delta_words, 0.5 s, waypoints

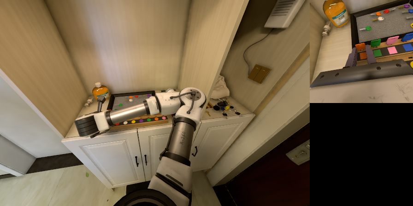R -253 395 412, -14 55 82, 99 0 17, 26. Base. Head -12 38. Camera 456, 0 61 79, 100 0 0

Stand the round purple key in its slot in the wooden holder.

R up 3 tipnear 2 open 15 E500500
